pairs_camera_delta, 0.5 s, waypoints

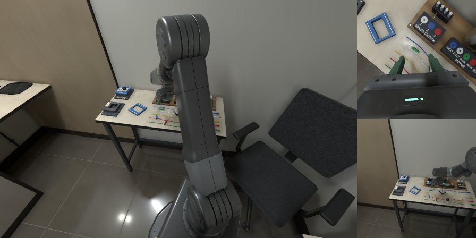R -91 -114 891, -25 39 89, 82 -41 41, 64. Camera 650, 0 -70 -71

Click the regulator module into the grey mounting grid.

position x=+86 y=+22 z=+12 rotation rx=+1.5 ry=+6.8 rz=+8.2
